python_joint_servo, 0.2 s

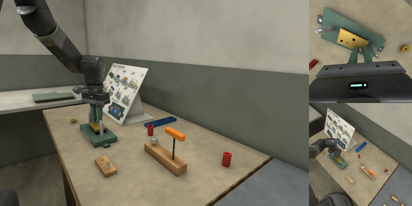R joints -59 46 82 0 53 -166, 390 421 59, 0 0 -100, -70 72 0, 18. Torso joints 485. Base. Camera 330 -331 342, 38 88 -28, 92 -39 2
arm.servo_j([-1.025, 0.799, 1.423, 0.007, 0.919, -2.891])
arm.gripper.move(0.018)
torso.move(0.485)
base.move(0.000, 0.000, 0.000)

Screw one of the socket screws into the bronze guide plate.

arm.gripper.move(0.000)
